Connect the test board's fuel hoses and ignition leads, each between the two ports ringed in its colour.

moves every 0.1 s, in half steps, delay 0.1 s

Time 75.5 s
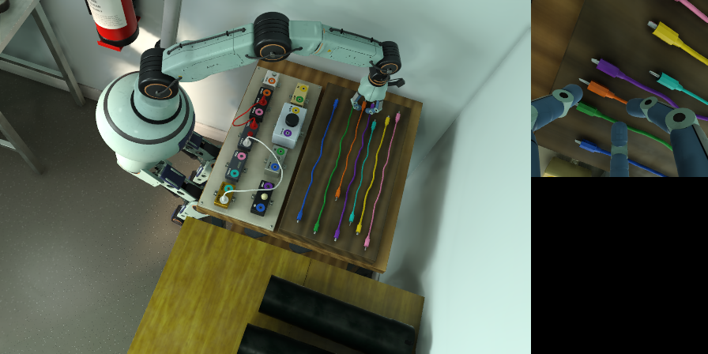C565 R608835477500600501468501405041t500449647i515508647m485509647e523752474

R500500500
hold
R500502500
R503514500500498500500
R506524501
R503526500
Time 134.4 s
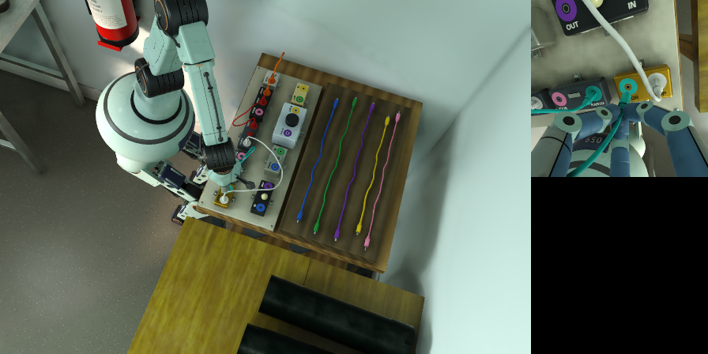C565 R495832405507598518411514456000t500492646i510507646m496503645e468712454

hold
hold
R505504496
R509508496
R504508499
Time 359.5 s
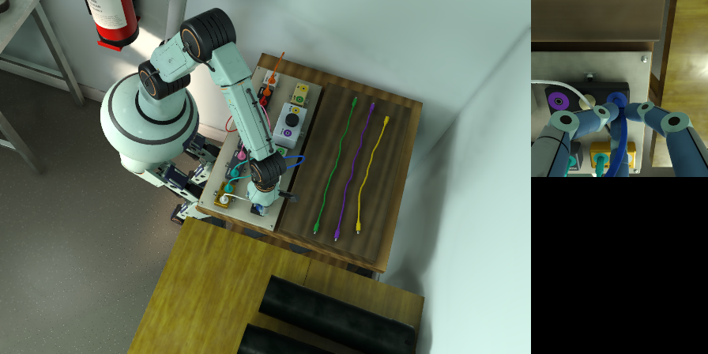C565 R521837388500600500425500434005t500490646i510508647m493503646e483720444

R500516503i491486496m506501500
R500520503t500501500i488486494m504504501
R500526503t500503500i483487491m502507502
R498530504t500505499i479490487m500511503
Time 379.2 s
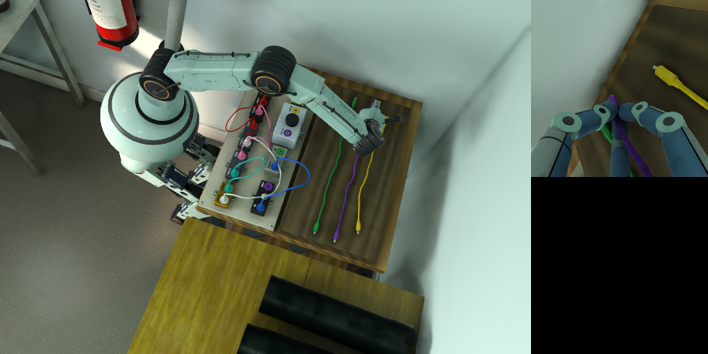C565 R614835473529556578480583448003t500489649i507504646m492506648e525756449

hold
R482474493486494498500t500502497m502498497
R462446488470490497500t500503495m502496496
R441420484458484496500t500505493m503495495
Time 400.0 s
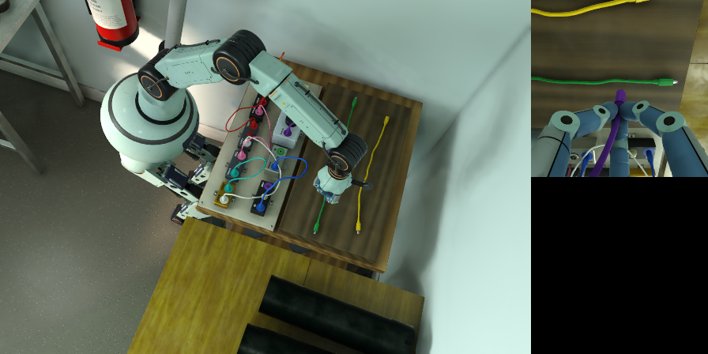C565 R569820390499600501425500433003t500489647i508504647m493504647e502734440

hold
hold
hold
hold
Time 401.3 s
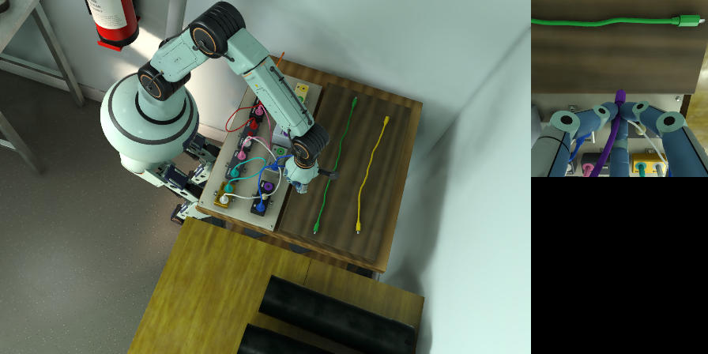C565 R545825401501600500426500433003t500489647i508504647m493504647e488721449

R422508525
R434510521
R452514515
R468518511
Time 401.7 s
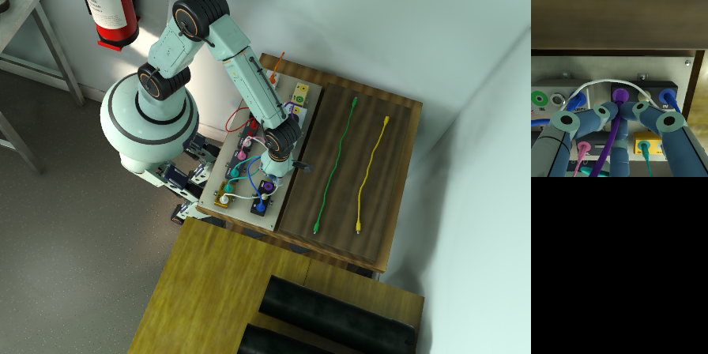C565 R529827406500600500426501433003t500489647i508504647m493504647e479715456

R480520507
R488518504
R494512502
hold
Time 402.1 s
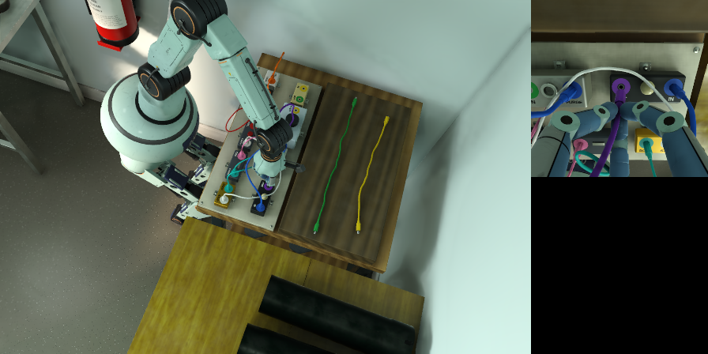C565 R525831408500600501426500433003t500489647i508504647m493504647e477714457

R500502500
hold
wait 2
R503502500
R506504501
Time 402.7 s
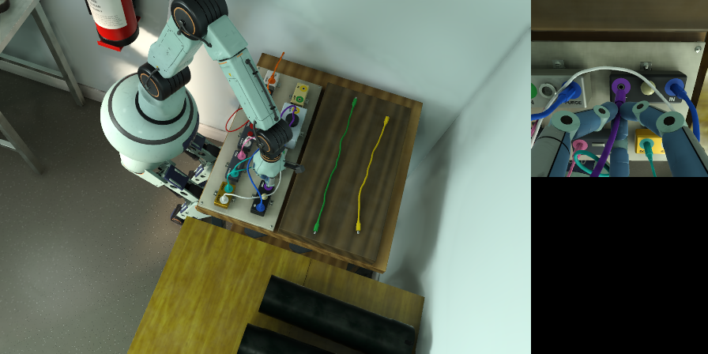C565 R525832408500600501426500433003t500489647i508504647m493504647e478715456

R501506502
R496508501
R496510501
R497510500
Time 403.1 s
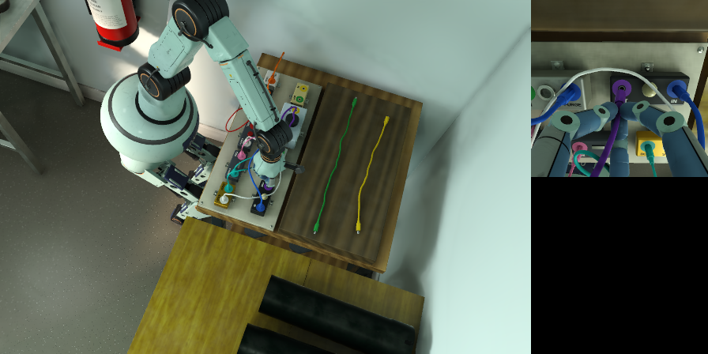C565 R525833408500600501426500433003t500489647i508504647m493504647e478715456

R502510499
R504508499
R504508499t500501499i498500500
R503510498t500502499i497499500
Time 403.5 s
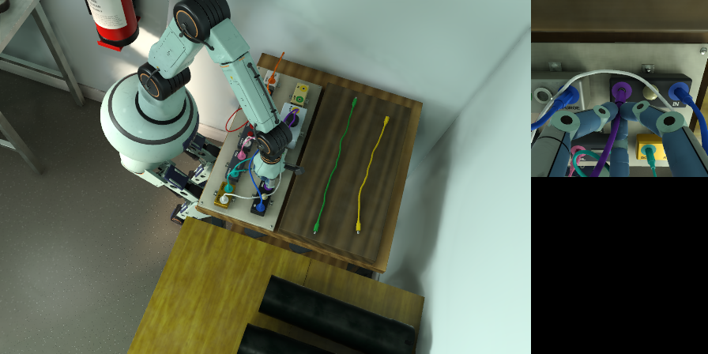C565 R525835408500600501426500433003t500489647i508504647m493504647e479715455

R505510496t500503498i495499499
R505508494i494497498
R504508492t500504498i493495497
R502508493i493492496
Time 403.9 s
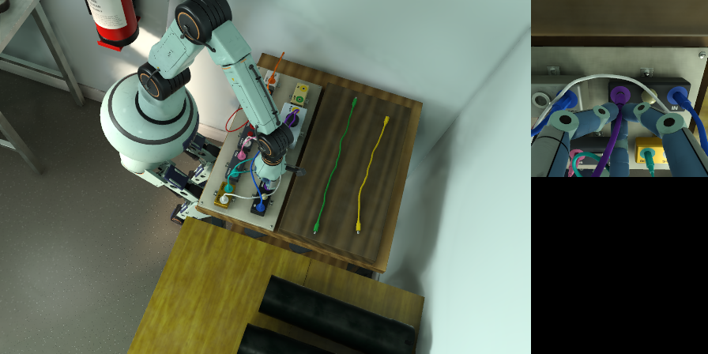C565 R526835407500600500426500433003t500490646i508506647m493504647e480716454

R502508496
R502510499
hold
hold
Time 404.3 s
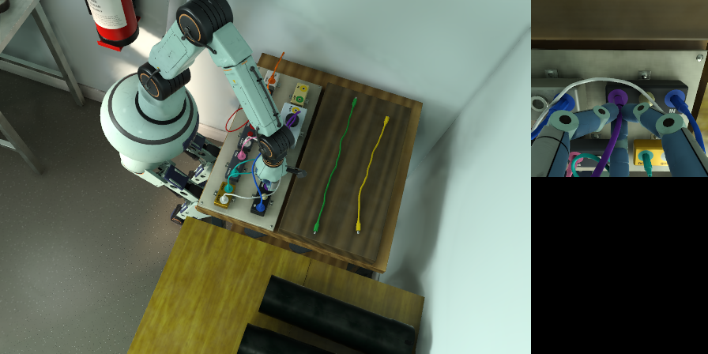C565 R527836406500600500426500433002t500490646i507506647m493504647e481716453

hold
R500512503
R498516504
R498520504
R498522504t500500501i500496499
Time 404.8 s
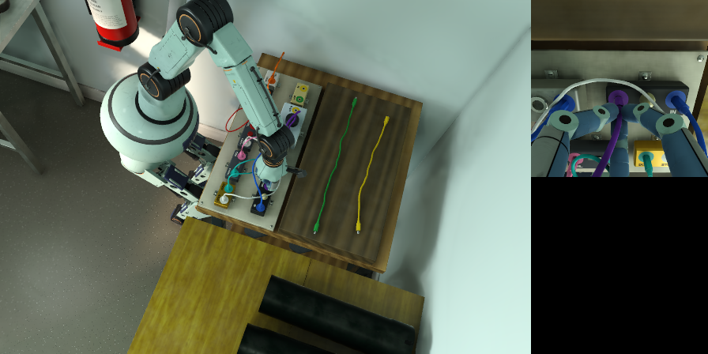C565 R527836406500600500426500433002t500490646i507506647m493504647e481717453

R496524505t500500502i501494499m501500500
R495526504t500501502i502492499
R498528504t500504500i503490500m502502500
R498526504t500507498i504489501
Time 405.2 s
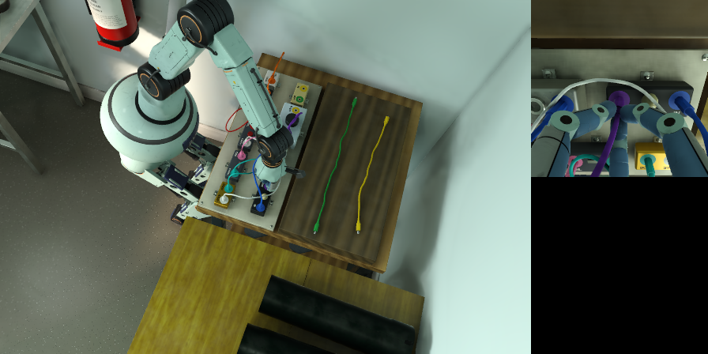C565 R527838406500600500426500433003t500488649i506505645m493504647e482717453

Rt500508495i505488501
hold
hold
R501522504
R502510503t500504499i502498502m500499500
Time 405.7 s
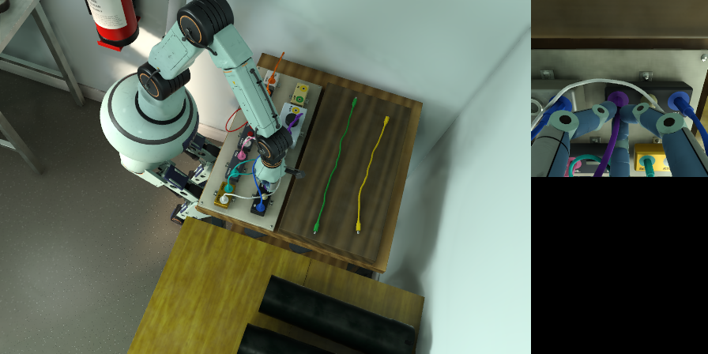C565 R526838406501600500426500433003t500488648i506505645m493505647e482717453

R503498500t500506498i503497503m499498500
R503496500t500508496i504496502m499497499
Rt500509495i504494501m500497499
Rt500510494i500493498m501496498
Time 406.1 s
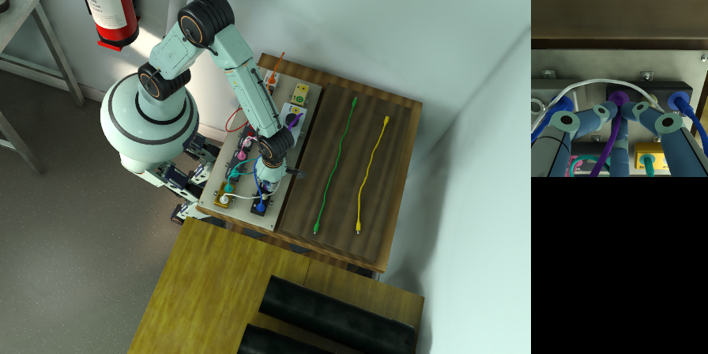C565 R527838406500600500426500433005t500489648i509505649m492504647e482717453

Ri496494496m503497498
Rt500496497i502499498m494502499
Rt500483499i505503499m489505499
Rt500479502i508508501
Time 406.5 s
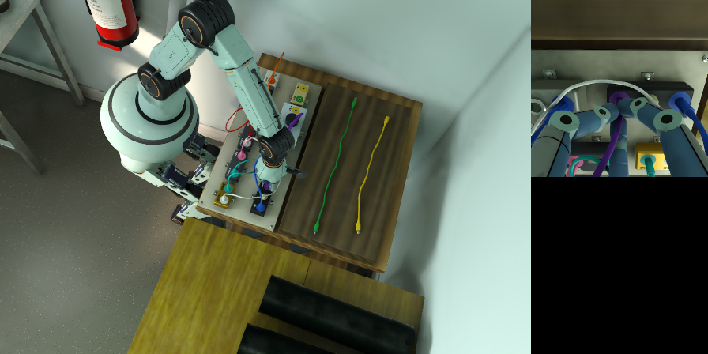C565 R527838406500600501426500433005t500490645i511500647m491504646e482717453

Rt500473504i504507502m494504501
Rt500471501i500504500m500502501
Rt500474499i498502499m503500501
Rt500485498m503500500
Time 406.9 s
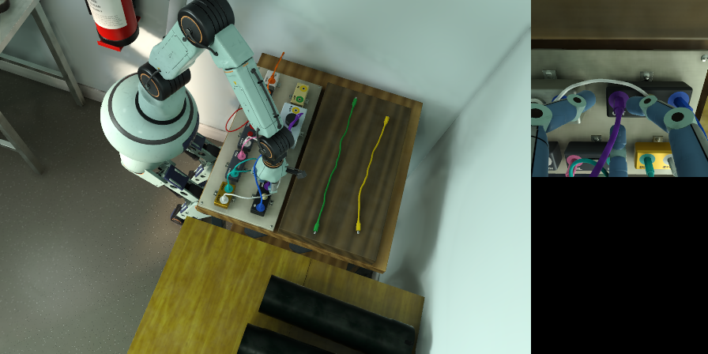C565 R527838406500600501426500433037t500458648i516507648m482509646e482717453

hold
Rt500499500
hold
hold
R501476482
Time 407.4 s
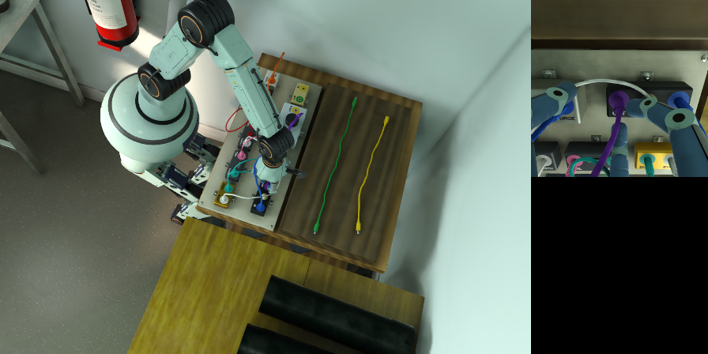C565 R527838406500600501426500433045t500444647i515508647m485509647e482717453

R508450460
R536440444500488500500
R567440436498474501500
R589450439498464501500
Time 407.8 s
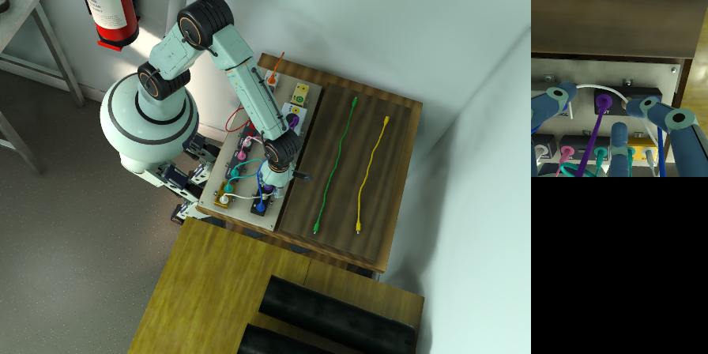C565 R532827397500600501430500429045t500444647i515508647m485509647e482717451

R602460450500458500500
R612464463499456498500
R613470479499460498500
R604476520499468498500
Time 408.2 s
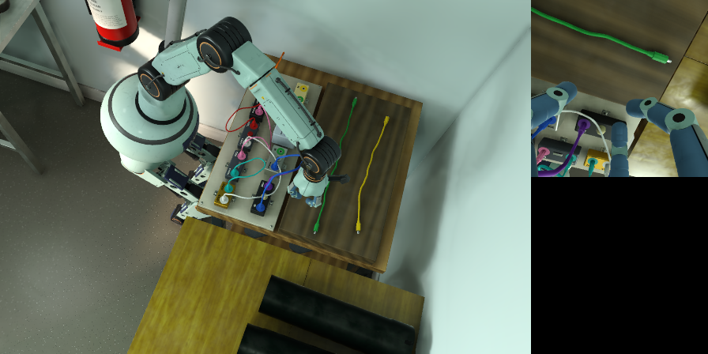C565 R555818387499600500455500411045t500444647i515508647m485509647e493726443

R592482561499476498500
R573488593
R554496611502496499500
R543500617
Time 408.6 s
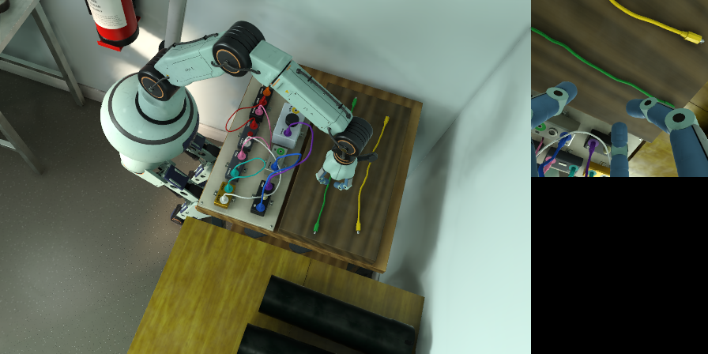C565 R573815402499600500468500405045t500444647i515508647m485509647e501731445

R541500616
R540500615
R541500616502502499500
R542500618
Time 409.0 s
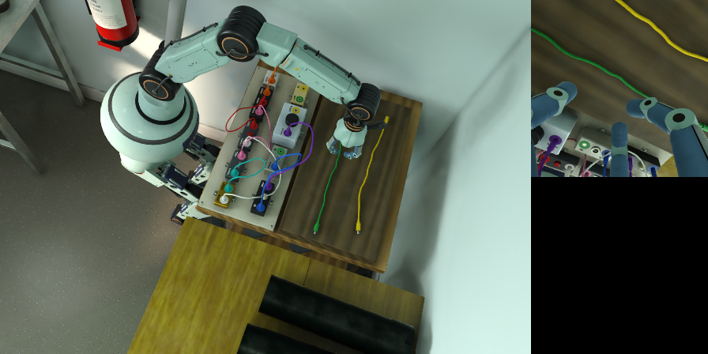C565 R582815427500600500469500405045t500444647i515508647m485509647e503729454

R542502618
R542510615
R540522612
R538542606
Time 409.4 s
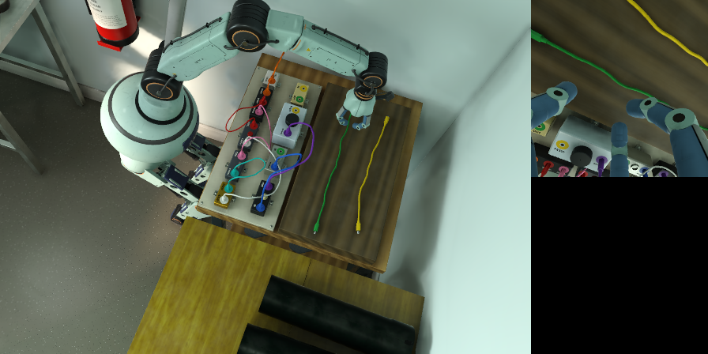C565 R591817453500600500468500405045t500444647i515508647m485509647e507731463

R537556597
R529564580
R523560562
R515546544
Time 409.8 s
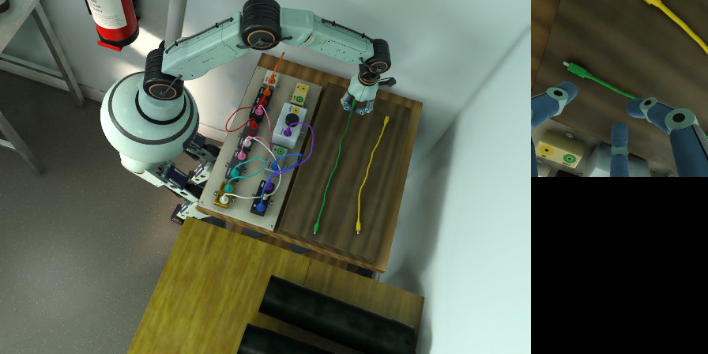C565 R598829472499600500468500405045t500444647i515508647m485509647e515737471

R510532530502500499500
R505516516
R503508508
hold
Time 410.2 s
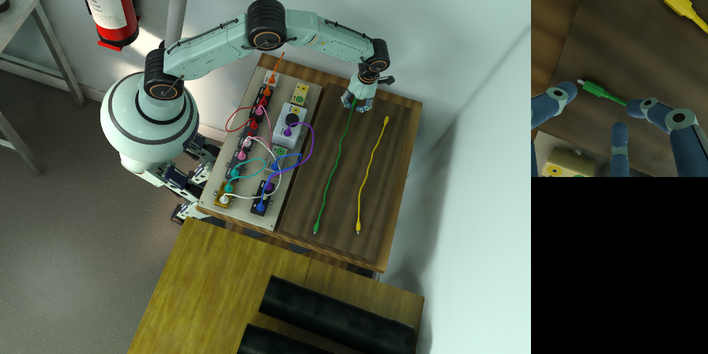C565 R600835478500600500468500405045t500444647i515508647m485509647e519741474

hold
hold
R499514498
R498526501
R500526500
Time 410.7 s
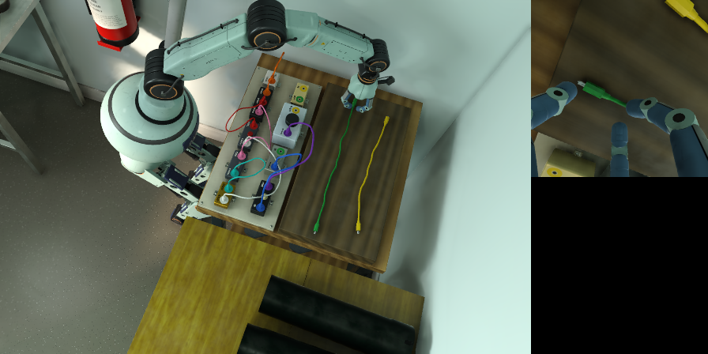C565 R600836478500600501468501405045t500444647i515508647m485509647e519742474

R500522500
R500516500
R501512504
R501510504
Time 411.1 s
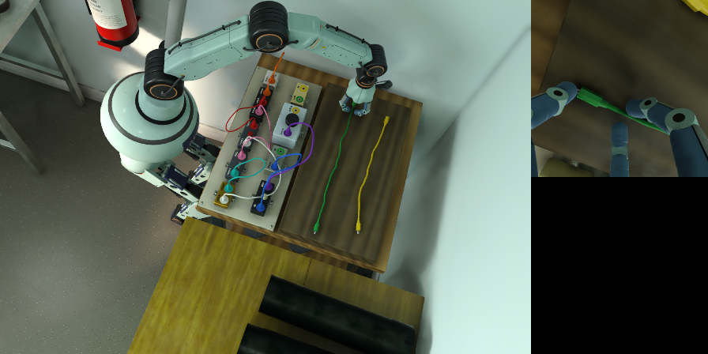C565 R600841479500600501468501405045t500444647i515508647m485509647e520743474

R501508502t500501500
hold
hold
Rt500501501i497498500m503498500
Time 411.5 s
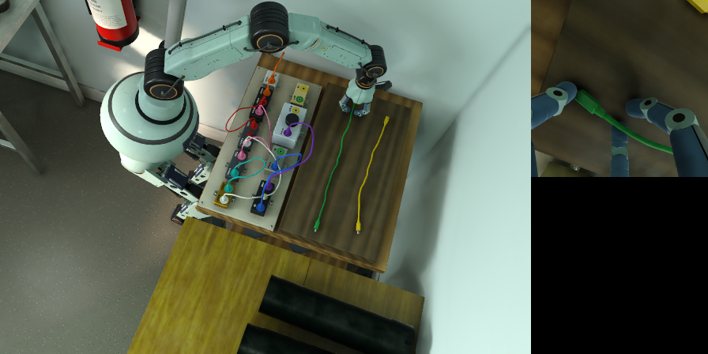C565 R600842479500600501468501405045t500444646i515508647m485509647e521744474

hold
Ri497499500m503498500
R500504500t500500501i497498500m503498500
Ri496498500m503498500
Rt500501500m503498500
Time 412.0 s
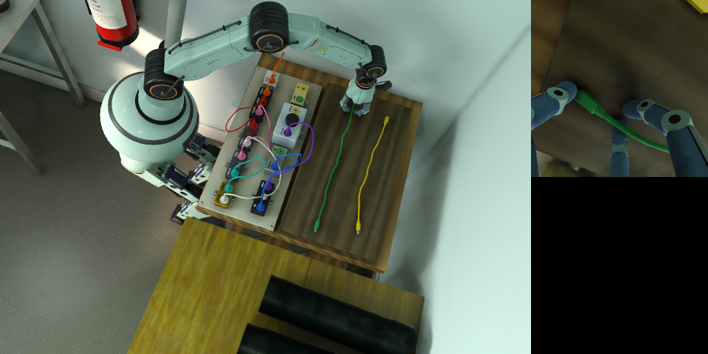C565 R600842479501600501468501405040t500443647i511506647m488507647e521744474

Rt500502499i496498499
Rt500502498i496498499m502499500
Rt500502498
Rt500503498i500501500m502500500
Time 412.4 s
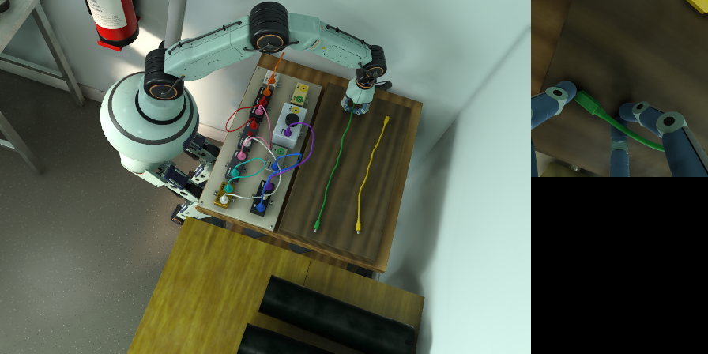C565 R600842479500600501468501405034t500443646i507504646m491505647e521744474

R500502500t500502500i502501500
Rt500502501
Rt500505502
R498502497515500497500i497499499m502498499
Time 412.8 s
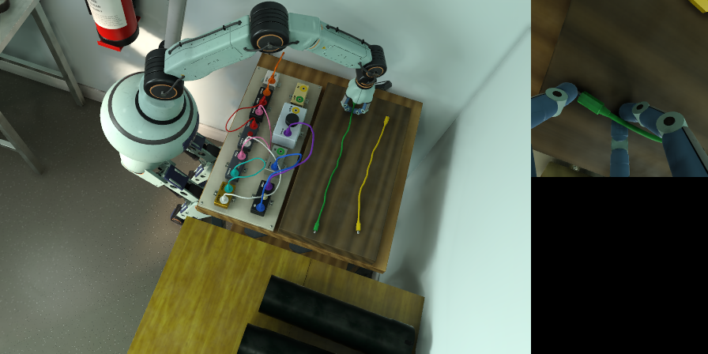C565 R600842479500600501468501405033t500445645i508504646m492505646e521744474

R496500491548498485500t500508500i493496496m507496496
R494496485578498475500
R496494481591500468500t500506500i492496497m507496497
R499496481588502468500t500505499i491496496m509496496
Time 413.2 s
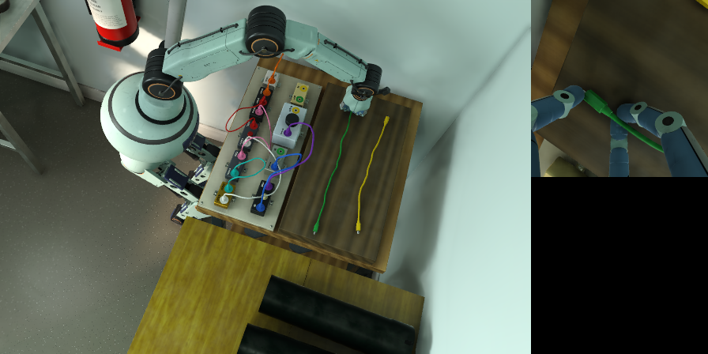C565 R599842479509594533470534411024t500452646i506502645m495502645e518741465

R501498484576502472500t500504501i503504502m497503502
R502498489556502479500t500504500
R501498494533500488500t500504501i502504501
R500498497t500505500
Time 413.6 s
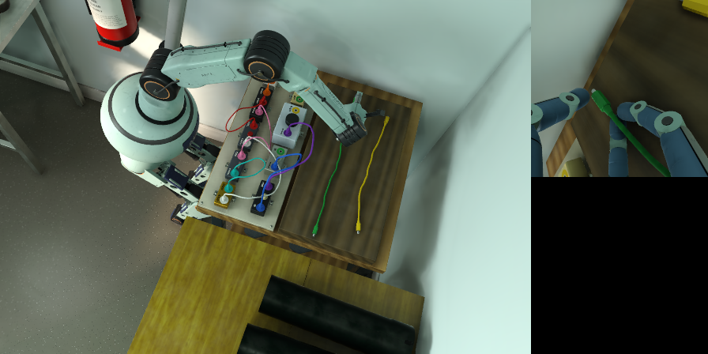C565 R599841478525561575480579443023t500458647i508503646m492503647e520747452

Rt500505500
Rt500505500
Rt500505500
Rt500505500
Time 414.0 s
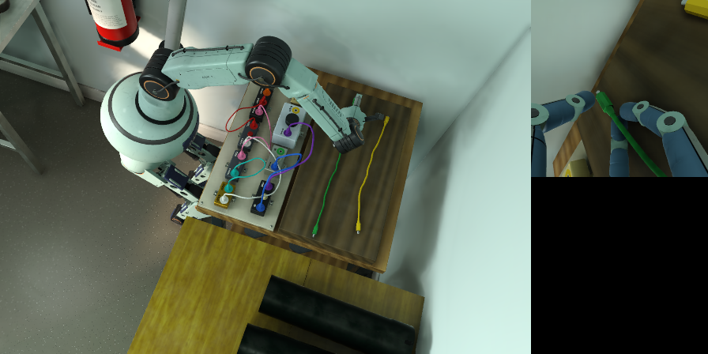C565 R599840477526556579482583447021t500464647i508504646m492505647e520749450

Rt500505500
Rt500505500
R500498500t500505500
Rt500505500
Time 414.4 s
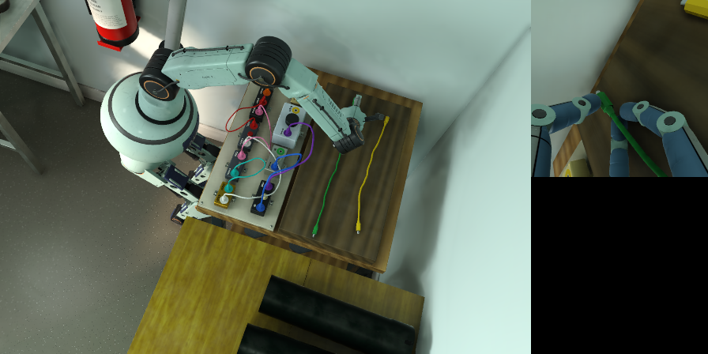C565 R599840477526556579482583447016t500470647i508504646m492505647e520749450

Rt500505500
Rt500505500
Rt500505500
R500498500t500505500
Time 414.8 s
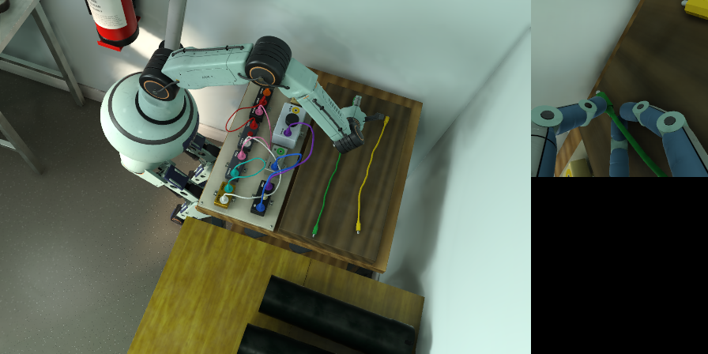C565 R599840477526556579482583447012t500477647i508504646m492505647e520749450

R500494500t500505500
R500488500t500505500
R500476500t500505500
R500470500t500505500
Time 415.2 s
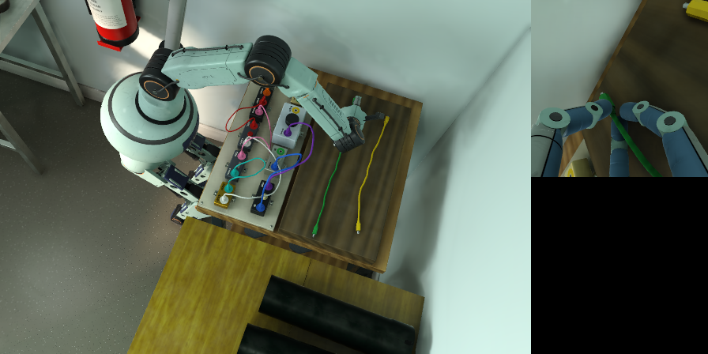C565 R599839477526556579482583447008t500483647i508504646m492505647e520748450

R500480500t500506500
R500492500t500504498i495497498m506496497
Rt500506497i491495496m510493495
Rt500504497i494497497m508494496
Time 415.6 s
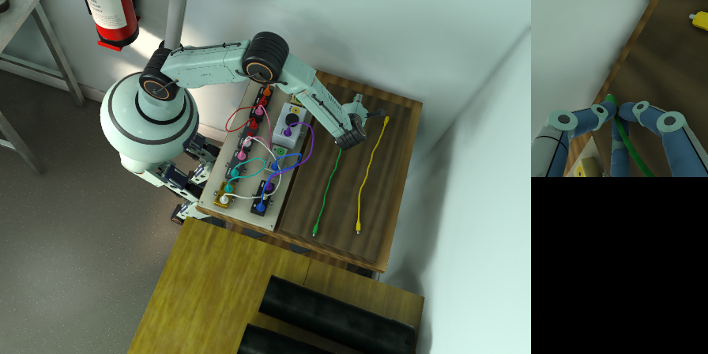C565 R600834477526556579482583447005t500487647i507504646m492506647e518746451

Rt500504498m506495497
Rt500505500i501502501m500499500
Rt500504501m499498500
Rt500504500m499497499
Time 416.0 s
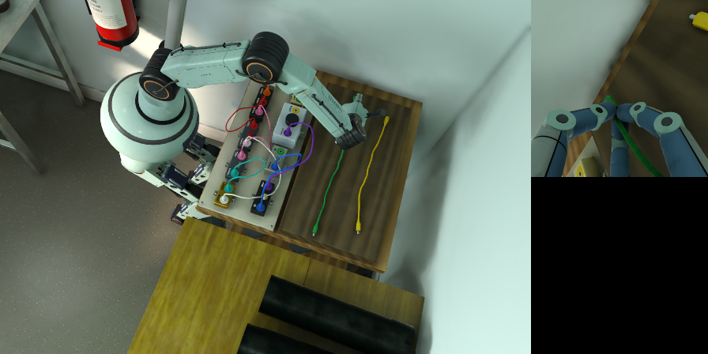C565 R599834477526556579482583447003t500487647i506503646m493505647e518746451

Rt500506498m500495498
Rt500508496m501493497
Rt500508495m502492497
hold
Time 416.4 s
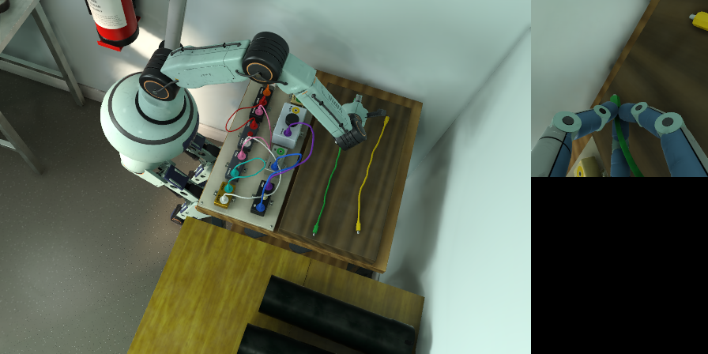C565 R599834477526556579482583447003t500490648i507504647m492506647e518746451

hold
hold
hold
R487478502486498501500t500501499m502497499
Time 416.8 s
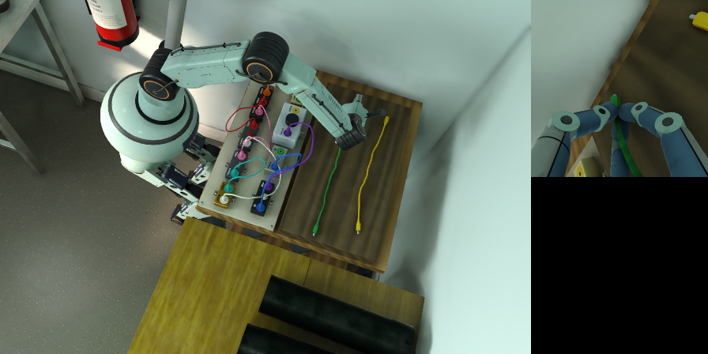C565 R599834477526556579482583447003t500490647i507504647m492506647e518746451

R473454507468494501500m503495499
R459432512455490503500t500503499m504493499
R450426517448486506500t500505498m506491498
R443428517442482508500t500508497m506491497
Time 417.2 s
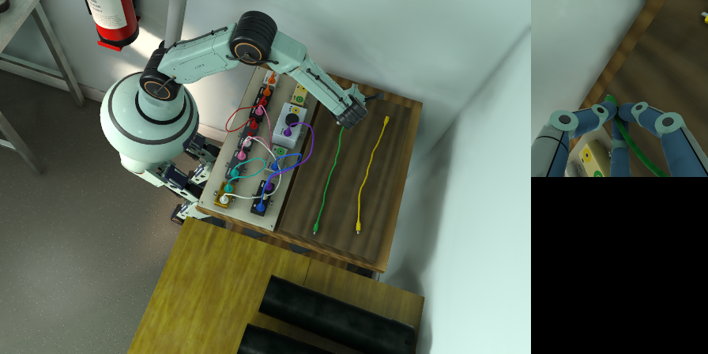C565 R593824479521574564485567428004t500487648i507504647m492505648e510735456

R435440520440482509500t500510495m506490495
R427460522443482510500
R417478521442480513500
R406500524446480515500
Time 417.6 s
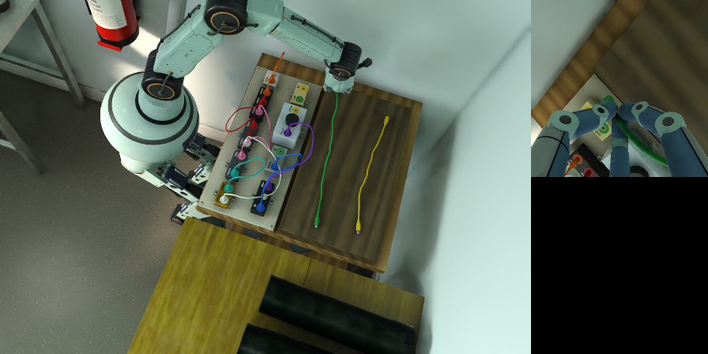C565 R577814482510595529494529405003t500488648i507504647m493504648e494720467

R402518525452482515500
R417538519468490511500
R438554513486496505500
R463556507
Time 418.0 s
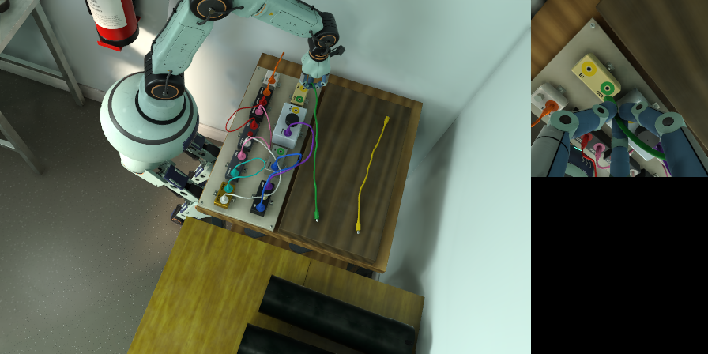C565 R558819485501600500502500400003t500488648i507504647m493504648e483715472

R482548503
R496538501
R500526500
R500516500
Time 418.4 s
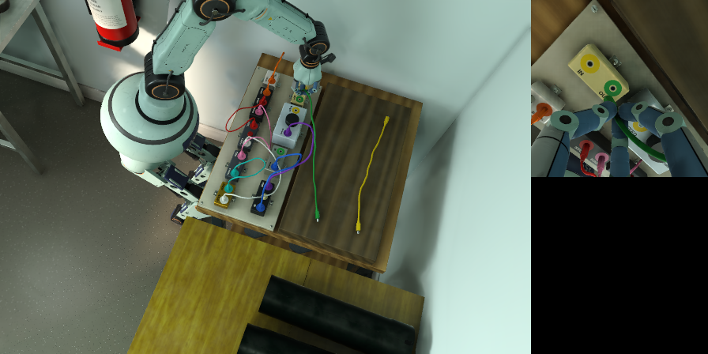C565 R555829486500600500503500400003t500488648i507504647m493504648e485715473

R500508500
hold
hold
hold
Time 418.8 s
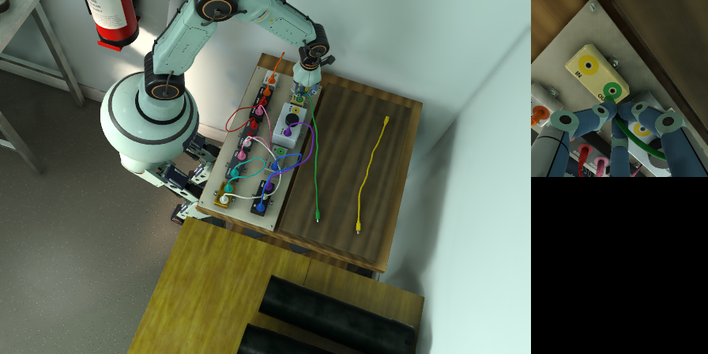C565 R555831486500600500503500400003t500488648i507504647m493504648e486716473

hold
hold
R505502496
R510506493
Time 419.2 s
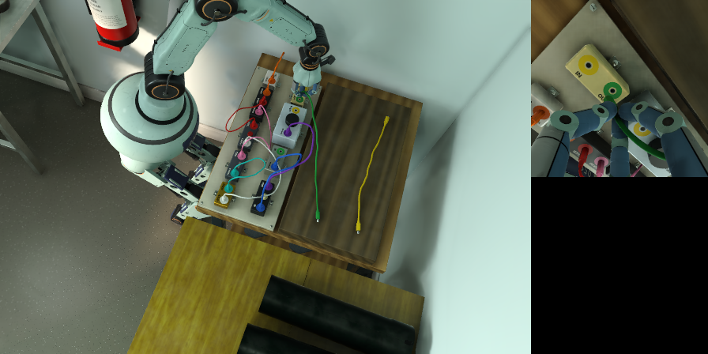C565 R555831486500600500503500400003t500488648i507504647m493504648e486716473

R510504493
R505502496
hold
hold
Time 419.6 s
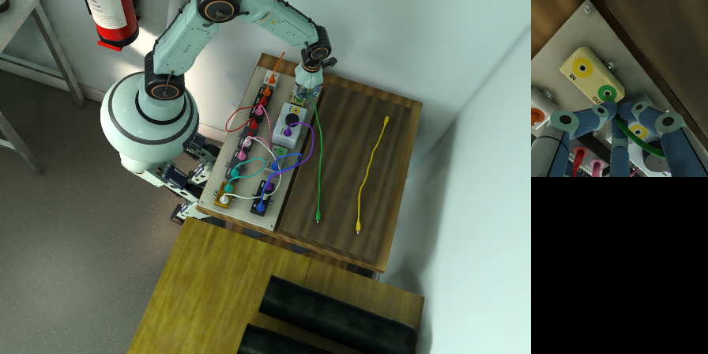C565 R556831484500600500503500400003t500488648i507504647m493504648e488717473

hold
R502500499
R504500499
R507500500
R504504499
R499508498
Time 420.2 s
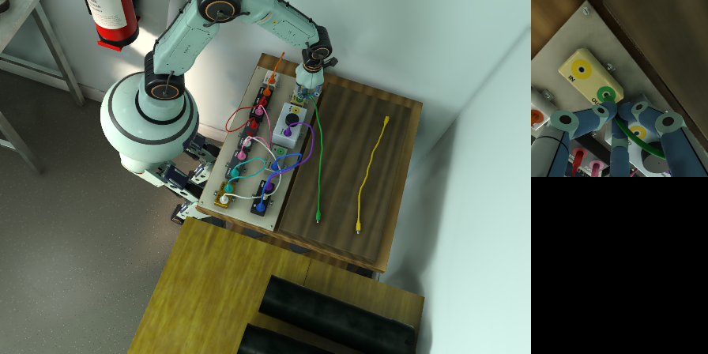C565 R557831484500600500503500400003t500488648i507504647m493504648e488717473

R494510499
R494510499
R497508502
R498506507
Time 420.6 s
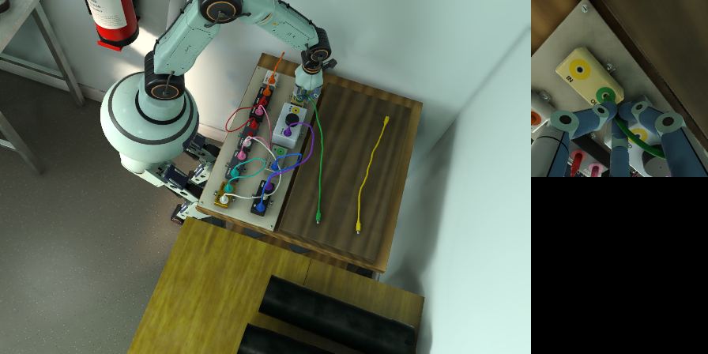C565 R557833484500600500503500400003t500488648i507504647m493504648e489717473

R498506507t500503499m500499498
R498508507t500505498m499499497
R496506508t500506498m499497497
R493504510t500505498m500493496
